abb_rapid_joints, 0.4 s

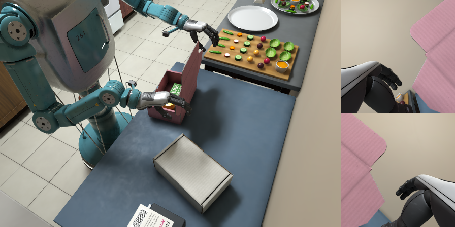R joints 18 19 -13 115 6 -45 19, 581 -191 184, 63 14 -77, 76 9 64, 71, tips 16 4 124, 22 90 126, 4 90 125. L joints 26 38 -31 116 -3 -44 49, 580 199 183, 62 -14 -77, -77 9 -64, 47, tips 15 -16 125, 21 -77 125, 4 -78 126. Torso joints 325. Base. Camera 763 -639 790, -26 57 -78, 93 36 -5
T_ROB_R: MoveAbsJ [17.9,18.7,-13.4,115.4,6.3,-45.4,18.8], vmax, fine, tool0;
T_ROB_R: g_MoveTo 70.9;
T_ROB_R: Set_thumb [15.6,3.9,124.5];
T_ROB_R: Set_index [21.5,90.0,125.6];
T_ROB_R: Set_middle [4.4,89.6,125.5];
T_ROB_L: MoveAbsJ [25.6,37.9,-30.8,115.8,-2.7,-44.5,48.9], vmax, fine, tool0;
T_ROB_L: g_MoveTo 46.6;
T_ROB_L: Set_thumb [15.3,-15.7,124.7];
T_ROB_L: Set_index [20.9,-76.8,125.5];
T_ROB_L: Set_middle [4.0,-77.7,125.7];
Set_torso [324.8];
Set_base [0.0,0.0,0.0];

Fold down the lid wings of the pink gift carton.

T_ROB_R: MoveAbsJ [20.7,16.5,-14.7,111.9,4.9,-45.1,18.5], vmax, fine, tool0;
T_ROB_R: g_MoveTo 54.1;
T_ROB_R: Set_thumb [15.6,16.7,124.5];
T_ROB_R: Set_index [20.5,79.2,125.6];
T_ROB_R: Set_middle [4.5,80.4,125.5];
T_ROB_L: MoveAbsJ [28.8,35.1,-32.2,112.2,-2.7,-44.5,47.7], vmax, fine, tool0;
T_ROB_L: g_MoveTo 46.0;
T_ROB_L: Set_index [20.9,-76.8,126.0];
T_ROB_L: Set_middle [4.0,-77.6,125.7];
Set_base [0.1,0.0,0.0];
